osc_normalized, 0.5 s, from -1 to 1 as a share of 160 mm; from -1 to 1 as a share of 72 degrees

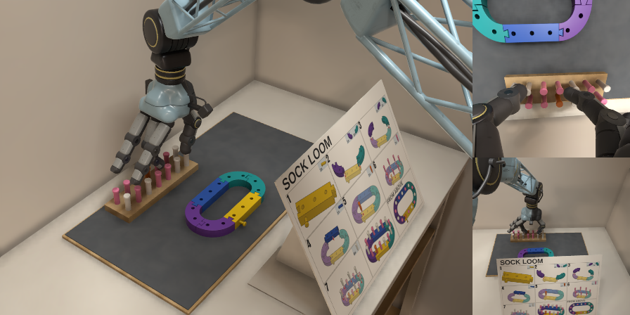R 871 -213 109, 0 7 -100, 7 100 7, 55, tips 0 -49 176, 30 124 157, 0 29 178, -30 121 160. Base. Camera 205 522 823, 45 -67 -59, -82 -57 2

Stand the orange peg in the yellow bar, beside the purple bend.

[0.130, 0.038, 0.004, 0.015, 0.003, 0.289, 0.66, 0.000, 0.110, -0.006, 0.000, 0.000, 0.000, 0.000, -0.022, 0.000, 0.000, 0.000, 0.000, 0.000, 0.000, 0.000]
